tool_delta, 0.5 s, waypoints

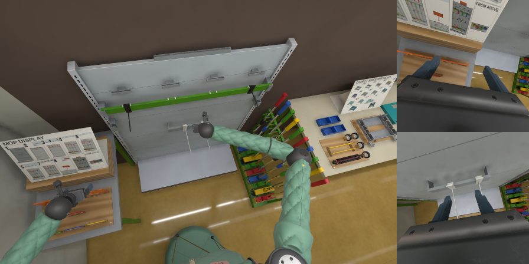R 109 1149 571, -13 82 55, 97 0 23, 55. L -500 1065 148, -12 86 49, 97 0 24, 102. Base. Camera 1355, 8 91 41, 100 -9 0

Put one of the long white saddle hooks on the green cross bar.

R476433631501501500500 L500500500500500500501 B500500500
